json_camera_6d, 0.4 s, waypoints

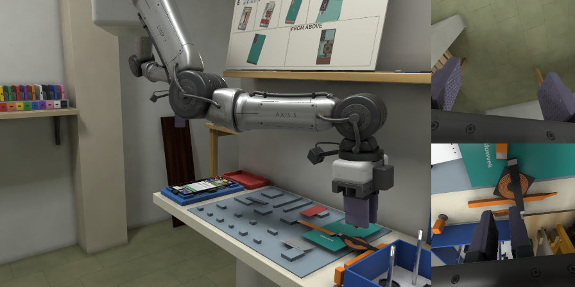R 249 125 599, 7 99 16, 75 -15 64, 17. L -139 -84 1366, -1 98 20, -11 -20 97, 94. Base. Camera 314, 1 -98 -21
{"right": {"position": [0.249, 0.125, 0.599], "rotation": [-0.654, -0.073, 0.753, 0.753, -0.155, 0.639], "gripper": 0.017}, "left": {"position": [-0.139, -0.084, 1.366], "rotation": [-0.993, 0.014, -0.114, -0.115, -0.205, 0.972], "gripper": 0.094}, "base": [0.000, 0.000, 0.000]}

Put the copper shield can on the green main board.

{"right": {"position": [0.166, 0.098, 0.718], "rotation": [-0.610, 0.131, 0.782, 0.772, -0.127, 0.623], "gripper": 0.015}, "left": {"position": [-0.140, -0.085, 1.368], "rotation": [-0.993, 0.014, -0.114, -0.115, -0.205, 0.972], "gripper": 0.094}, "base": [0.000, 0.000, 0.000]}
